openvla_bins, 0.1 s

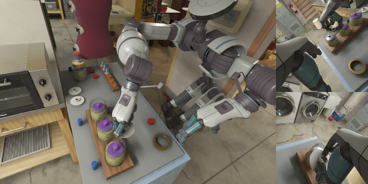R -56 148 591, -10 75 65, -47 54 -70, 12, tips 24 35 133, 26 80 135, 9 55 82. L 216 147 515, -10 76 65, 96 -10 27, 119, tips 22 14 152, 30 -130 154, 6 -130 154. Camera 673, 11 -76 -64

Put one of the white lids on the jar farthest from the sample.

122 134 121 128 128 128 0 128 128 128 128 128 128 128 128 128 128 128 128 128 128 128 255 128 128 128 128 128 128 128 128 128
